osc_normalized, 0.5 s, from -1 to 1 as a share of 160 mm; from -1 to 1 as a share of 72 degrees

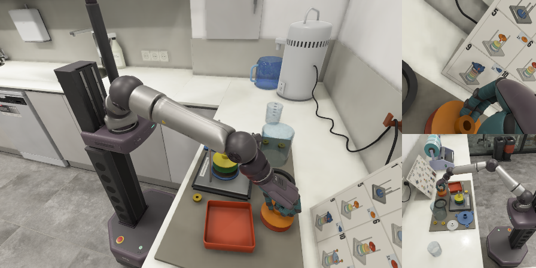R 761 -235 59, 2 0 -100, 100 -3 2, 21, tips 15 28 124, 24 64 125, 6 64 125, -10 43 56, -22 41 51. Base. Camera 689 -626 567, -29 76 -57, 94 33 -5

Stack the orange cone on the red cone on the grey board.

[0.006, -0.001, 0.002, 0.000, 0.000, 0.000, 0.46, -0.008, -0.088, 0.017, 0.006, 0.055, 0.013, 0.002, 0.045, 0.008, 0.000, 0.000, 0.000, 0.000, 0.000, 0.000, 0.000, 0.000, 0.000]
